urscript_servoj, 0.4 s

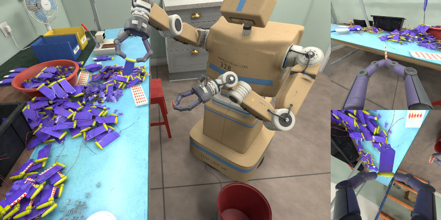R joints 126 -4 16 23 -54 -96 -89, 666 -169 980, 64 20 -75, -68 61 -41, 35, tips 0 -27 130, 0 25 130. L joints 66 5 -54 108 2 -69 138, 590 -34 794, 88 -43 -20, -41 -90 11, 0, tips 0 5 145, 0 -6 146. Torso joints 153. Camera 1042 355 1268, -55 -55 -64, -66 75 -7
servoj([2.2073, -0.0689, 0.2873, 0.3941, -0.9482, -1.6841, -1.5546]) # right
rq_move(184) # right
set_thumb([0.000, -0.027, 0.130]) # right
set_index([0.000, 0.025, 0.130]) # right
servoj([1.1592, 0.0933, -0.9455, 1.8890, 0.0394, -1.2053, 2.4126]) # left
rq_move(255) # left
set_thumb([0.000, 0.005, 0.145]) # left
set_index([0.000, -0.006, 0.146]) # left
set_torso([0.153])

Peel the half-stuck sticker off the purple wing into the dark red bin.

servoj([2.2420, -0.0693, 0.2051, 0.3259, -0.9624, -1.7066, -1.7815]) # right
rq_move(214) # right
set_thumb([0.000, -0.024, 0.129]) # right
set_index([0.000, 0.022, 0.129]) # right
servoj([1.0122, 0.2375, -0.9594, 1.9821, 0.0656, -1.1918, 2.4035]) # left
set_thumb([0.000, -0.009, 0.137]) # left
set_index([0.000, 0.015, 0.134]) # left
set_torso([0.154])
